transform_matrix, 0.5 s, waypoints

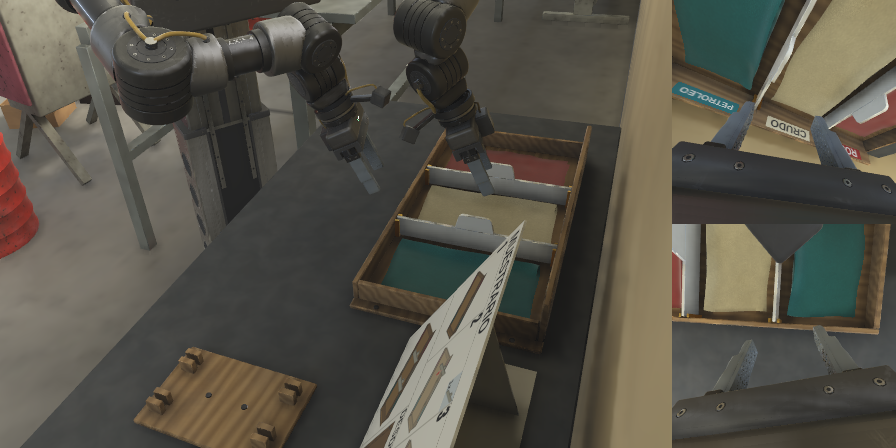R 431 106 153, 25 33 -91, 81 -59 1, 70. L 543 259 153, 24 33 -91, -81 59 -1, 70. Base. Camera 1258 -360 734, -74 34 -58, 47 88 -7
right matrix: 0.532 0.810 0.248 0.431 0.737 -0.587 0.335 0.106 0.417 0.005 -0.909 0.153; gripper: 0.070
left matrix: -0.535 -0.809 0.244 0.543 -0.740 0.588 0.326 0.259 -0.407 -0.006 -0.913 0.153; gripper: 0.070
base: 0.000 0.000 0.000

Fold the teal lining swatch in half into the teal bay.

right matrix: 0.233 0.969 0.083 0.399 0.918 -0.248 0.310 0.088 0.321 0.004 -0.947 0.193
left matrix: -0.237 -0.969 0.075 0.450 -0.917 0.249 0.311 0.278 -0.320 0.005 -0.947 0.194
base: 0.000 0.000 -0.001
